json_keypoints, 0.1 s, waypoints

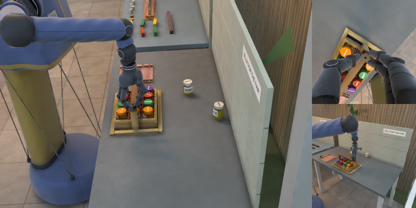R 659 -357 159, 0 0 -100, -72 -70 0, 20, tips 0 -20 176, 15 23 179, -15 21 178. Base. Camera 1214 -1734 1185, -25 78 -58, 96 27 -6
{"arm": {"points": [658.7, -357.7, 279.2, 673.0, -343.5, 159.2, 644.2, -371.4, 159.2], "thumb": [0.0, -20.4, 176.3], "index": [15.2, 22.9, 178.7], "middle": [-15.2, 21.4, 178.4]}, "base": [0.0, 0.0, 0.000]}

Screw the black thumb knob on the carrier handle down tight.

{"arm": {"points": [659.9, -357.9, 279.5, 670.7, -351.0, 159.5, 648.8, -364.0, 159.5], "thumb": [0.0, -11.6, 172.7], "index": [15.2, 13.2, 175.7], "middle": [-15.2, 12.3, 175.5]}, "base": [-0.2, 0.4, 0.000]}
